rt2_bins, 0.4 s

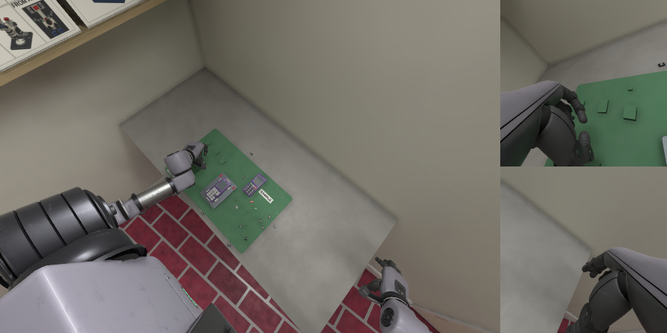R 428 -319 131, 0 0 -100, 100 0 0, 96, tips 15 -12 123, 26 105 124, 5 106 125, -16 106 122, -40 102 103. L 322 460 69, 6 -3 -100, -79 -61 -3, 4, tips 15 -33 109, 22 -60 109, 5 -44 74, -11 -40 66, -27 -38 59. Base. Head 45 68. Camera 201 40 889, 27 27 -92, 70 -71 0

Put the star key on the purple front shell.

0 128 128 128 128 128 128 0 128 128 128 128 128 128 128 128 128 128 128 128 128 128 128 152 187 114 125 133 175 245 128 128 128 128 128 128 128 128 128 128 128 128 128 128 128 128 128 128 128 128
